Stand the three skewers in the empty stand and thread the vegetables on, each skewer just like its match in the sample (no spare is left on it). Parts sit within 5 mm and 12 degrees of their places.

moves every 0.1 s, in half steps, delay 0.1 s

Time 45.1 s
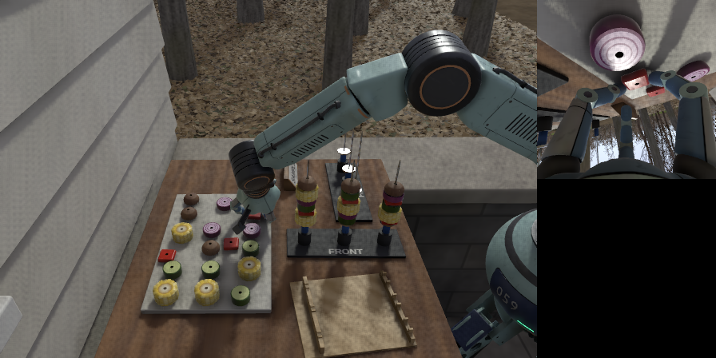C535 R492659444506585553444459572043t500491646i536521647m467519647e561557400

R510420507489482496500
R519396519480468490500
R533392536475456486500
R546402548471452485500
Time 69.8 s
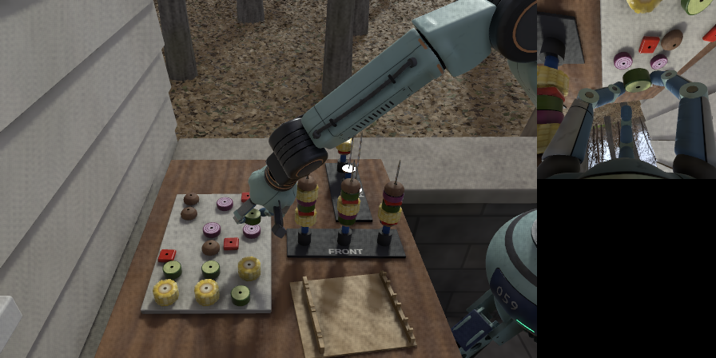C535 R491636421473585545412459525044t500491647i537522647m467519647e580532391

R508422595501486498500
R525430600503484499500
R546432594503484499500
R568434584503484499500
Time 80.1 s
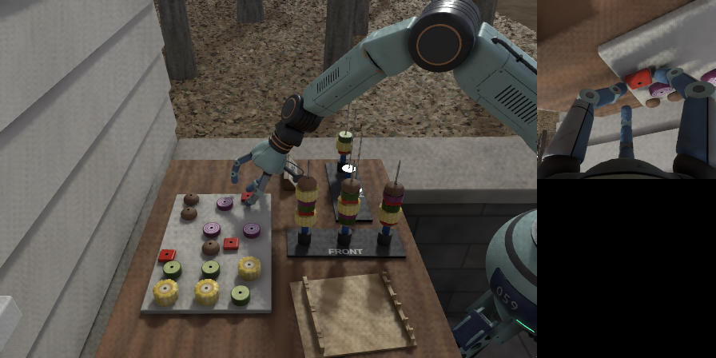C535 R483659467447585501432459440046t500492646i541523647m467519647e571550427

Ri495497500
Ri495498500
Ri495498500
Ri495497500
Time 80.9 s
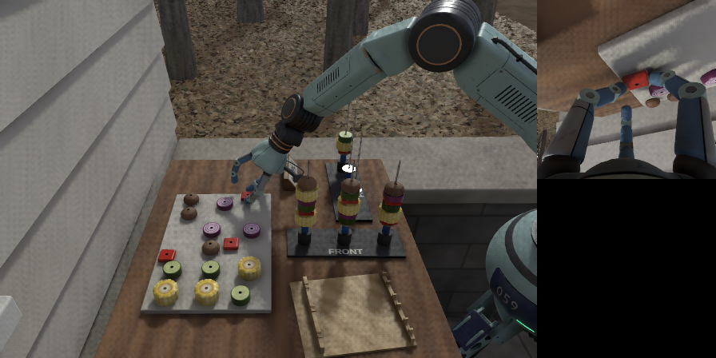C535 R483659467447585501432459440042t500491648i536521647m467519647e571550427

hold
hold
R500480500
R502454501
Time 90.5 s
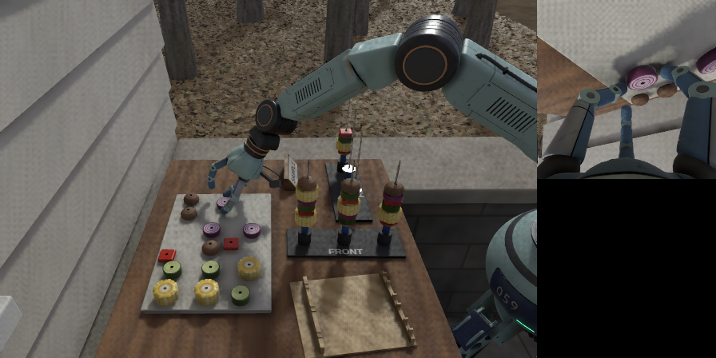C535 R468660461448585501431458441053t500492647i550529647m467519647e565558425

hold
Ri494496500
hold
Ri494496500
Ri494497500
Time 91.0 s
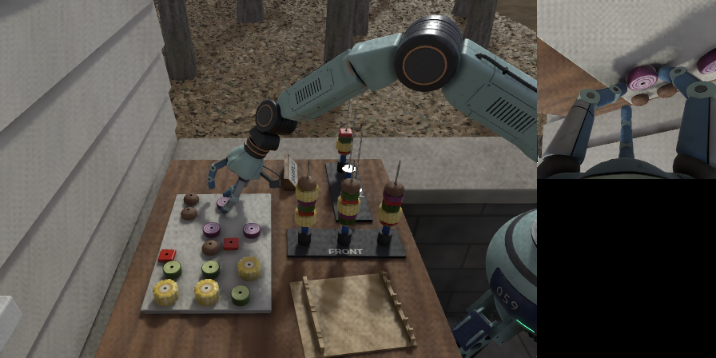C535 R468659461448585501431458441050t500492647i546527647m467519647e565558425

Ri494497500
Ri494497500
Ri494497500
Rt500500499
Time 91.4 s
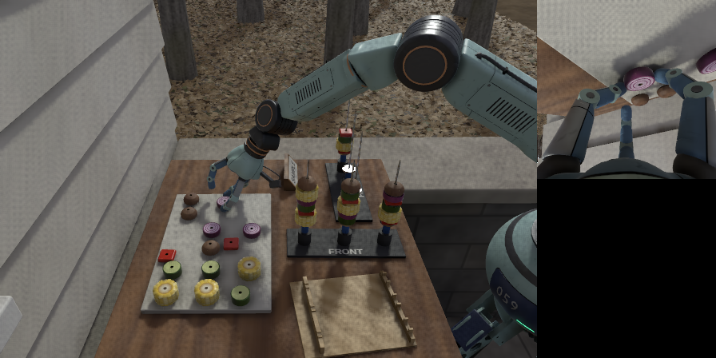C535 R468659461448585501431458441047t500492647i542525647m467519647e565558425

hold
Rt500501498
hold
hold
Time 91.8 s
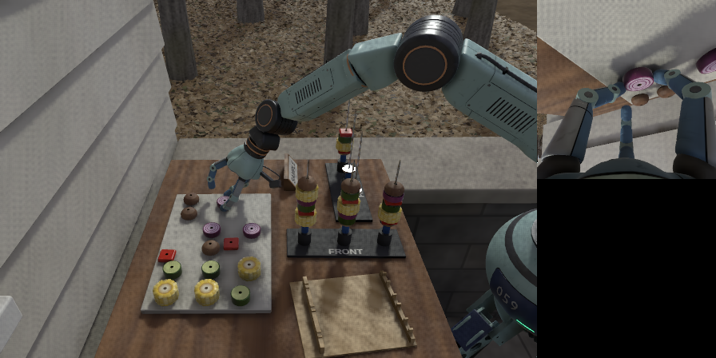C535 R468659461448585501431458441047t500491646i541524647m467519647e565558425

R500478500
R504456501
R515438507
R529432513500502500500
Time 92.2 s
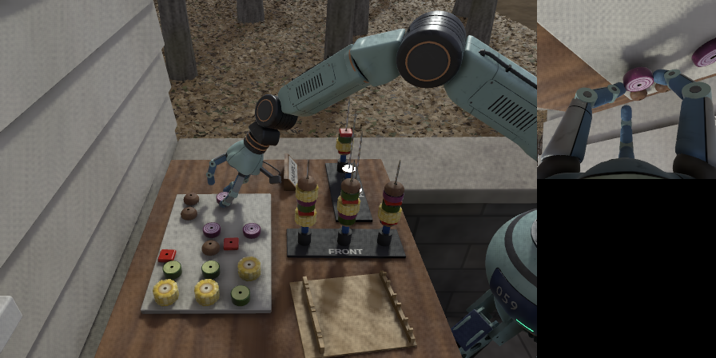C535 R469655461448585501431458441047t500491646i540524647m467519647e567555424

R551428524500506500500
R573426535500508500500
R587426542501510498500
R593432544501512498500
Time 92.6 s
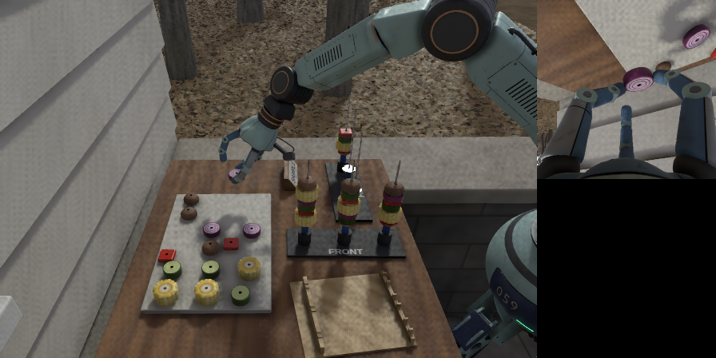C535 R479639466447585503429458443047t500491646i540524647m467519647e576542423

R593438544501514498500
R595440545501514498500
R597442545501514498500
R596444547501514498500
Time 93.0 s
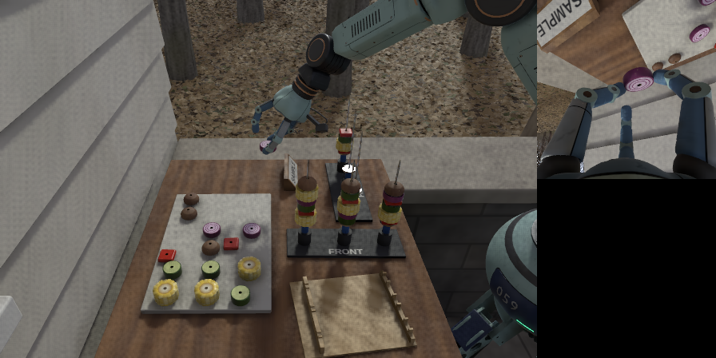C535 R499625476448585509424459450047t500491646i540524647m467519647e590529421

R598444548501514498500
R598446548503514499500
R598446548503514499500
R598448548501514498500
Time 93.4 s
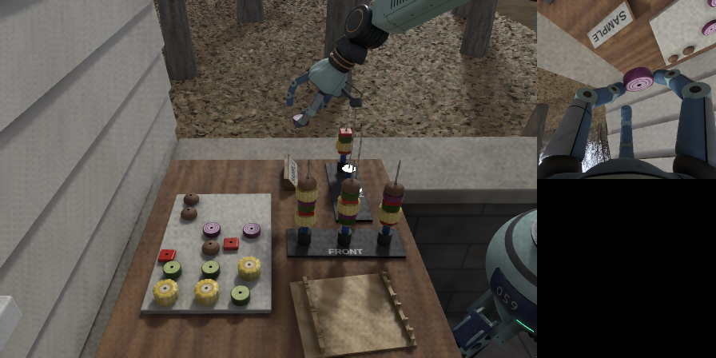C535 R523611487449585515419459459047t500491646i540524647m467519647e606518416

R598450548501512498500
R592454546501510498500
R577464537501508498500
R558476529
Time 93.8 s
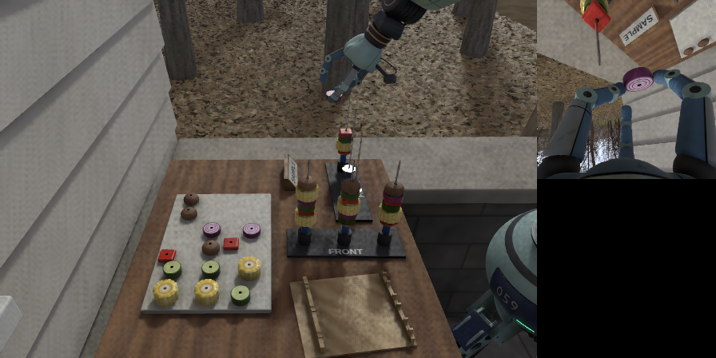C535 R543601497451585520415459466047t500491646i540524647m467519647e614515413

R536492520501502498500
R518504510
R507508504
hold
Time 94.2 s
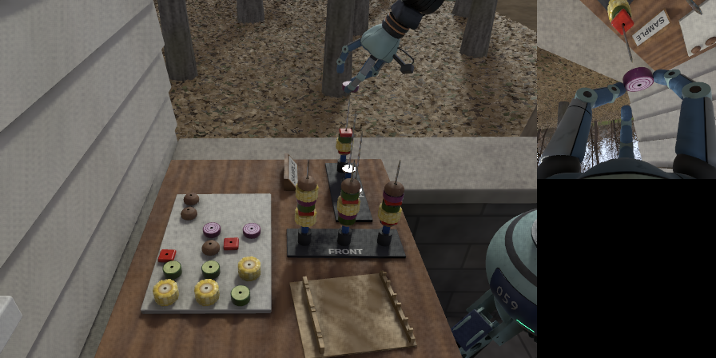C535 R550599500452585521415460467047t500491646i540524647m467519647e615514414

hold
hold
R498508499
R498518499
R500524500
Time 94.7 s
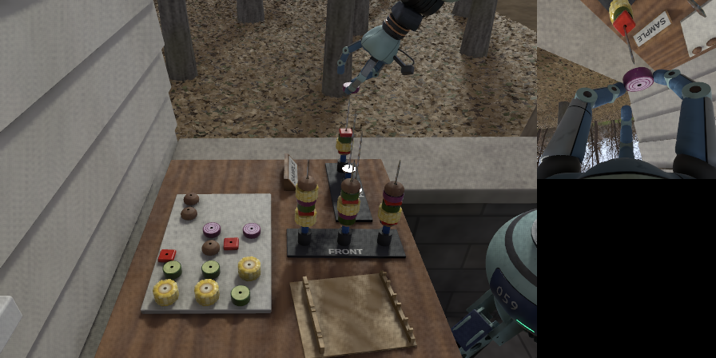C535 R550600500452585521415460467047t500491646i540524647m467519647e615514414

R500526500
R501522498
R500516500
hold
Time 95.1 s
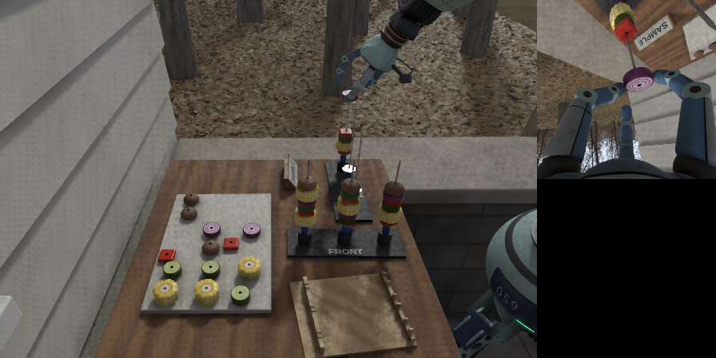C535 R550605500452585521415460467047t500491646i540524647m467519647e614515415

hold
hold
R500518500
R500536500
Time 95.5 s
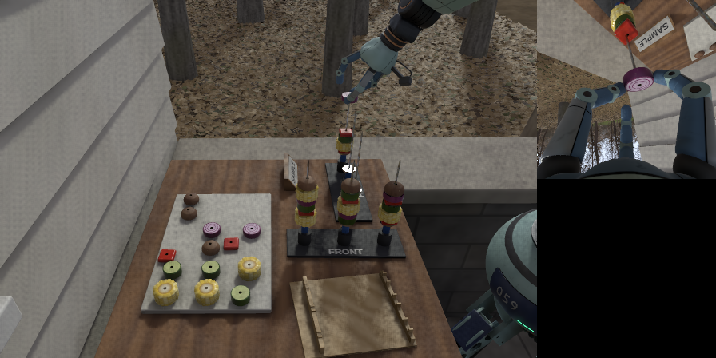C535 R550606500452585521415460467047t500491646i540524647m467519647e614515416

R500554500
R502566501
R501568503
R501560503
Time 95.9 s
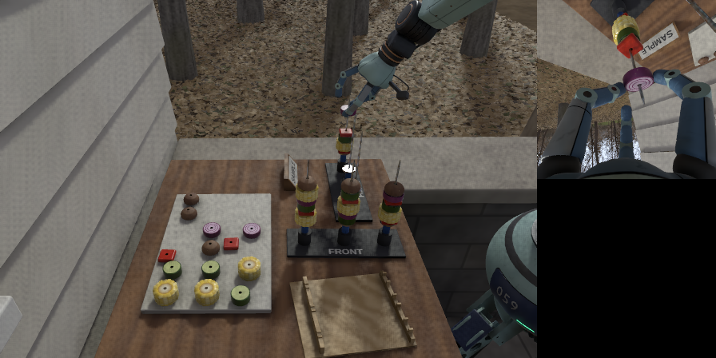C535 R550617500452585521415460467047t500491646i540524647m467519647e611517420

R500544500
R500528500
R502514501
hold
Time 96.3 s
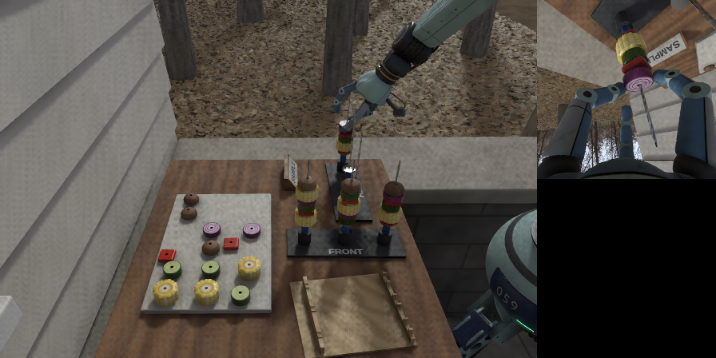C535 R550628501452585521415460467047t500491646i540524647m467519647e608520425

R500500500
hold
Rt500503500i506504500
Rt500504500
Rt500504500i506503500
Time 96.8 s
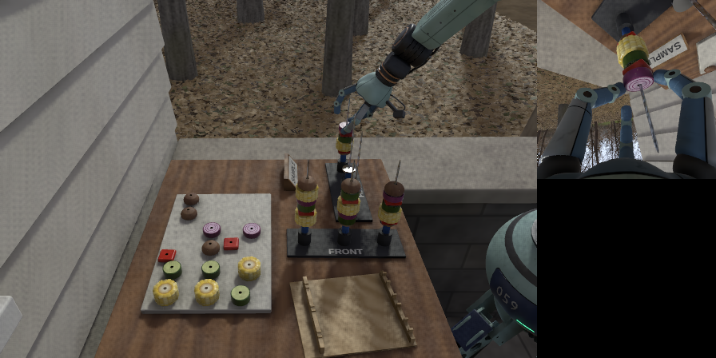C535 R550628501452585521415460467047t500491646i542525647m467519647e608520425

Rt500501501i505502500
Rt500498501i503501500
hold
Ri500500499
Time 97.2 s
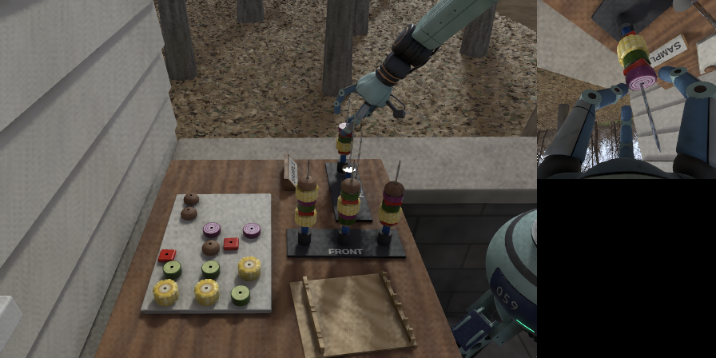C535 R550628501452585521415460467050t500494647i548529647m467519647e608520425

Rt500499500
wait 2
R519498493
R540494487
R545486485
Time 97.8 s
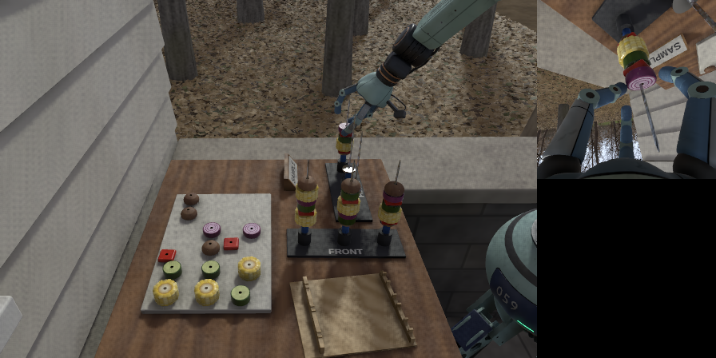C535 R552628500452585521415460467052t500492647i548528646m467519647e609519424

R536474484
R514448481
R493422481
R477412478
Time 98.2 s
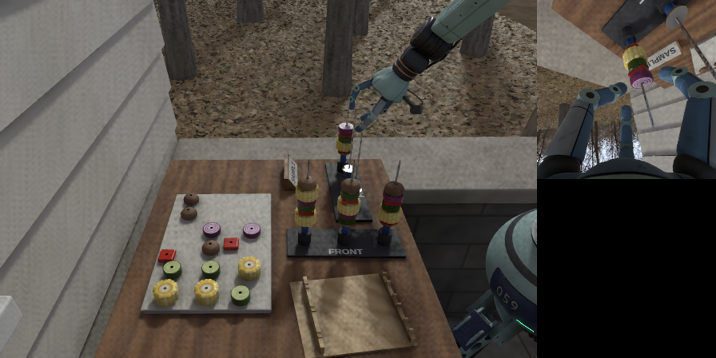C535 R559619496452585521415460467052t500492647i548528646m467519647e615514415

R465418477
R450436474500498500500
R434460471
R414488467497496501500
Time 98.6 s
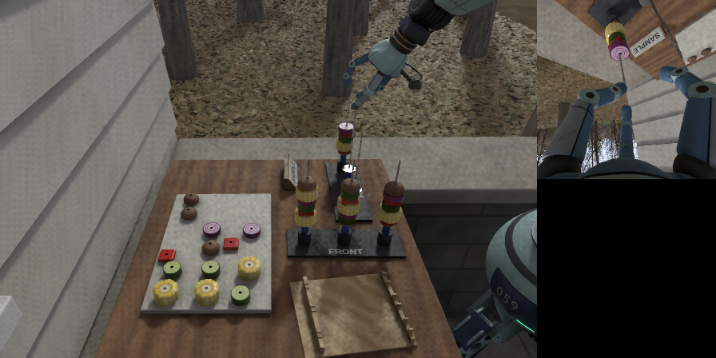C535 R552604492452585521415460466052t500492647i548528646m467519647e617513408

R401510461497496501500
R396528459499494502500
R394538458499494502500
R396544459499494502500
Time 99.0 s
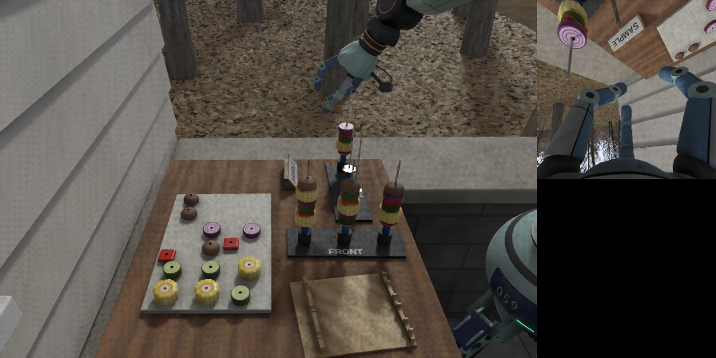C535 R531605483451585519416460464052t500492647i548528646m467519647e611515409

R395548461499494502500
R395550461499494502500
R399550462499494502500
R399552460497492501500
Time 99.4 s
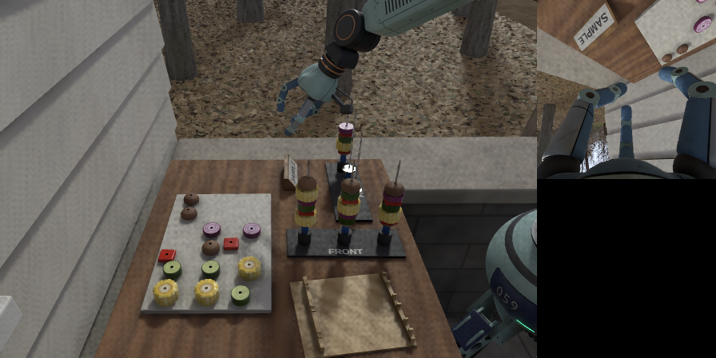C535 R509615475451585517417460461052t500492647i548529646m467519647e599521413

R397552461497492501500
R396554463499494502500
R399554462499494502500
R401556462499494502500
